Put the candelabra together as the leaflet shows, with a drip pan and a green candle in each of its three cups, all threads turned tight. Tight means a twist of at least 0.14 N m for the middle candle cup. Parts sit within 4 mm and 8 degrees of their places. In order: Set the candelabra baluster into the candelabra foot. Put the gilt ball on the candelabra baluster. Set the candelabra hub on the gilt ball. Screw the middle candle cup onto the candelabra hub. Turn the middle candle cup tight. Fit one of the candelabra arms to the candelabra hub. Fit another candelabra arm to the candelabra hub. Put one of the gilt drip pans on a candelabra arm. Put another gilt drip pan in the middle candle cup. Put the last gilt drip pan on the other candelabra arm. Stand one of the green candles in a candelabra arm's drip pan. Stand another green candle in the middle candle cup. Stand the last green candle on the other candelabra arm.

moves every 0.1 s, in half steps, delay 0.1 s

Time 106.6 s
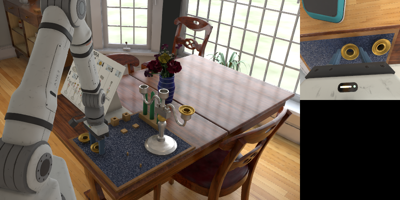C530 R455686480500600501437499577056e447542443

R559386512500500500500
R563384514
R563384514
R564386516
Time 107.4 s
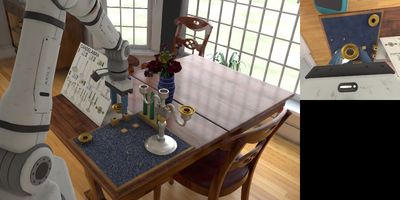C530 R479641486500600501437499577056e450525418

R597416522
R606430525
R614450527
R614464527
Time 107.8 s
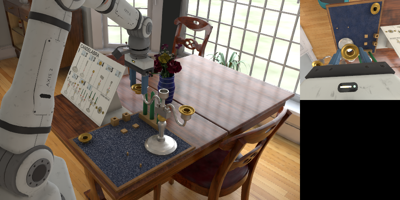C530 R498623490500600501436499577056e456526416

R591478521
R564486516
R532492509
R517496503
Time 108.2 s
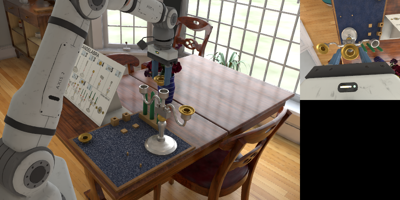C530 R516618494500600501436499577056e465531422

hold
hold
hold
R500522500
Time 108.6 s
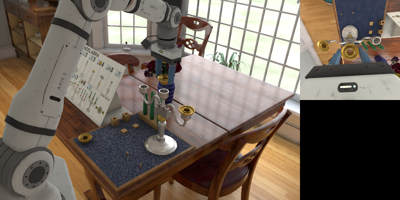C530 R518617495500600501436499577056e466532422

R500544500
R500550500
R500536500
R498528500
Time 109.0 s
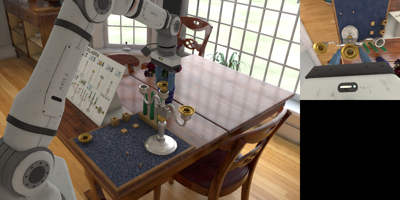C530 R519625495500600501436499577056e467534424

R500526500
R500518500
hold
hold
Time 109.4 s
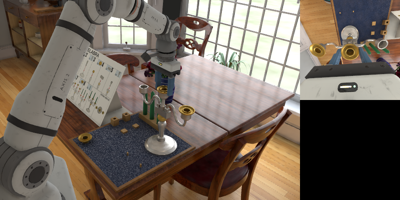C530 R519629495500600501436499577056e468535425

R500500500500500500512
hold
hold
hold
hold
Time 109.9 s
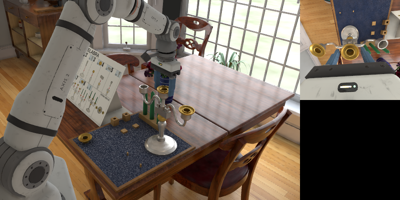C530 R519629495500600501436499577068e468535425

hold
R496484499
R494458499
R464452502500500500508
R418476506
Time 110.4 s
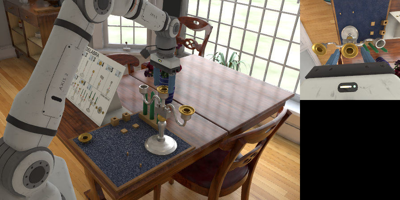C530 R518624495500600501436499577068e467534424

R378506509
R363524507
R367540506
R375556505
